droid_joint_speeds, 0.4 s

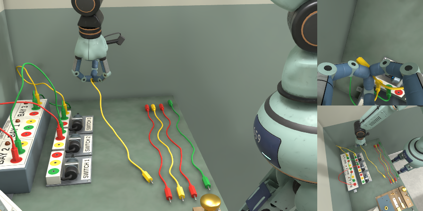R joints 21 35 93 -13 40 -92, 492 -254 107, 2 -22 -97, 16 96 -22, 2, tips 0 -9 129, 8 2 133, -9 2 133. Torso joints 273. Base. Camera 455 749 483, -14 -90 -42, -99 15 0

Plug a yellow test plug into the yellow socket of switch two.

[0.09, 0.17, -0.67, 0.86, 0.61, -0.36, 1.00, 0.000, 0.005, -0.001, -0.003, -0.001, -0.002, 0.007, -0.004, -0.005, 0.000, 0.000, 0.000, 0.000]
